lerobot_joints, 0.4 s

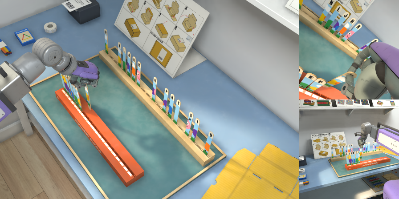R joints -23 103 45 -11 -71 15, 619 224 177, -4 -5 -100, 99 14 -5, 0, tips 17 40 103, 20 51 102, 7 32 71, -8 28 64, -17 31 57. Torso joints 523. Base. Camera 464 -601 1101, 27 58 -77, 92 -38 4
{"j1.pos": -23.2, "j2.pos": 103.2, "j3.pos": 44.5, "j4.pos": -10.8, "j5.pos": -70.7, "j6.pos": 14.7, "grip.pos": 0, "thumb_x.pos": 17.5, "thumb_y.pos": 40.2, "thumb_z.pos": 103.2, "index_x.pos": 20.2, "index_y.pos": 51.0, "index_z.pos": 101.8, "middle_x.pos": 6.8, "middle_y.pos": 31.9, "middle_z.pos": 70.9, "ring_x.pos": -7.8, "ring_y.pos": 28.4, "ring_z.pos": 64.4, "little_x.pos": -17.3, "little_y.pos": 31.0, "little_z.pos": 56.9, "t1.pos": 523.3, "forward.pos": 0.0, "left.pos": 0.0, "turn_left.pos": 0.0}

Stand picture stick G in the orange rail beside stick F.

{"j1.pos": -24.3, "j2.pos": 103.2, "j3.pos": 24.7, "j4.pos": -11.1, "j5.pos": -71.1, "j6.pos": 15.6, "grip.pos": 0, "thumb_x.pos": 20.4, "thumb_y.pos": 56.0, "thumb_z.pos": 92.1, "index_x.pos": 23.4, "index_y.pos": 37.2, "index_z.pos": 90.5, "middle_x.pos": 6.7, "middle_y.pos": 31.8, "middle_z.pos": 70.7, "ring_x.pos": -7.9, "ring_y.pos": 28.4, "ring_z.pos": 63.2, "little_x.pos": -16.4, "little_y.pos": 30.3, "little_z.pos": 57.9, "t1.pos": 523.3, "forward.pos": 0.0, "left.pos": -0.2, "turn_left.pos": 0.0}
